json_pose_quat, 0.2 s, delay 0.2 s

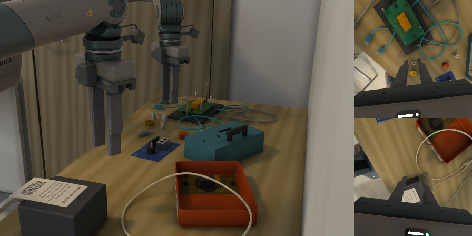R 561 -186 142, -1 0 -100, 89 -46 -1, 42. L 487 330 76, 0 0 -100, 86 -51 0, 29. Base. Camera 944 -843 466, -32 88 -34, 94 35 2
{"right": {"position": [0.561, -0.186, 0.142], "rotation": [0.001, -0.855, -0.519, 0.003], "gripper": 0.042}, "left": {"position": [0.487, 0.330, 0.076], "rotation": [0.001, -0.867, -0.497, -0.001], "gripper": 0.029}, "base": [0.000, 0.000, 0.000]}

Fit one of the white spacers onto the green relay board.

{"left": {"position": [0.478, 0.313, 0.051], "rotation": [-0.002, -0.966, -0.260, 0.000]}}
